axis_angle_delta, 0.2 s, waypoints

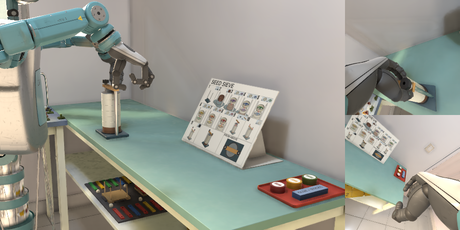R 410 -400 1099, 0 0 -100, 100 1 0, 21, tips 16 21 106, 17 72 107, 6 44 74. L 442 361 1025, 0 0 -100, -54 -84 0, 44, tips 15 -17 125, 24 -76 126, 6 -76 125. Base. Camera 250 -1492 1273, 24 95 -21, 97 -24 0

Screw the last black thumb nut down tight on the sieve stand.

right position: 0.0 0.0 0.0; gripper: 2.2; thumb: 0.0 -0.1 0.1; index: -0.1 0.0 0.0; middle: 0.0 0.0 0.0
left position: 0.0 0.0 0.0; gripper: 4.4; thumb: 0.0 0.0 0.0; index: 0.0 0.0 0.0; middle: 0.0 -0.1 0.0
base: 0.0 0.0 0.0
